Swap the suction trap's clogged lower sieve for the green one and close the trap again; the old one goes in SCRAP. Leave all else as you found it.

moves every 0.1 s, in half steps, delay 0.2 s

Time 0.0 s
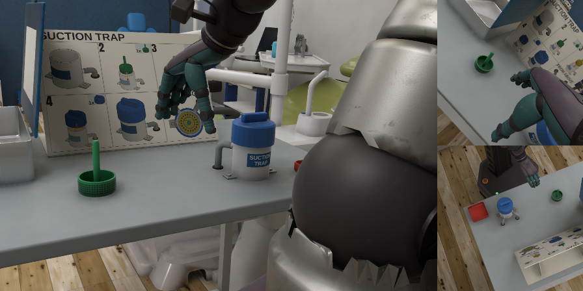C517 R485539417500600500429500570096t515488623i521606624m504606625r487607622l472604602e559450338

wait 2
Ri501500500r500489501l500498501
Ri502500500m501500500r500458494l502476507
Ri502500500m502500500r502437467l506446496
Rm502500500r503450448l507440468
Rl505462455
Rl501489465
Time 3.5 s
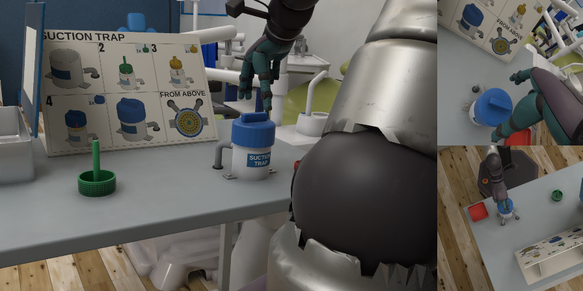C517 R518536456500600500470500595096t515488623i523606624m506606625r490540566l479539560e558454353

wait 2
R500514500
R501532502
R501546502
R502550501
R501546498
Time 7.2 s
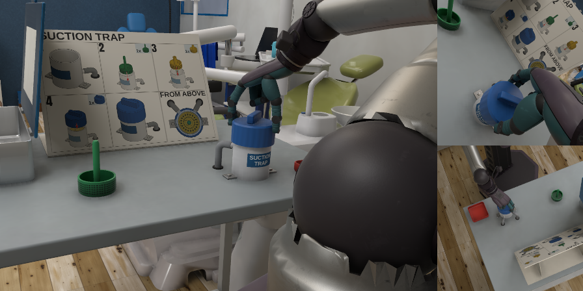C517 R518548457500600500414500551080t514500625i525594625m506594625r490541557l478541551e583483368

hold
Rt500534498i498482501m501482498
Rt500512501i499494501m500494500
Rt500499500i500501500m500501500r500499500
R499496498t500497500i500503500m500503500
Rt500496500i500505500m500505500
R501494498t500491499i500510499m500512500r500498503l500500503
R501494498i499508499m500509500r500499506l500499503
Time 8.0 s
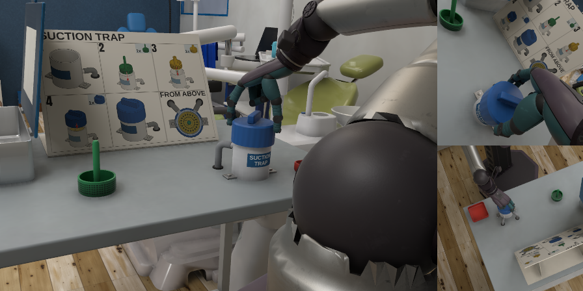C517 R518548457500600500414500551086t514496624i525597625m506597625r490541556l478541551e583483368

R499490498t501495499i499504499l501498506
R499484498r500500503
R499476496r500500502l500500503
R502472494r500500502l500500502
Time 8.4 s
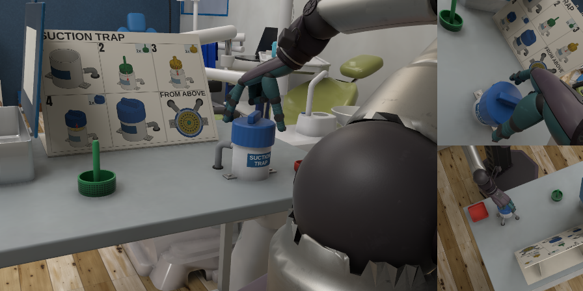C517 R518548457500600500414500551096t514488623i524606624m506606626r490540561l478540555e583483368

R512480487500504500500r500500502
R523490478500508500500r500500502
R532498470500512500500r500500502l500500501
R534498462500514500500
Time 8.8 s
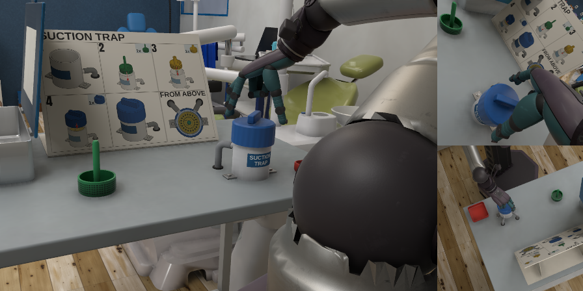C517 R519544456500600500415500552096t515487623i524604625m506606626r490540564l479539559e583481365

R519498451500514500500
R503498440500514500500e509468442
R500500437500512500500
R514500446500512500500
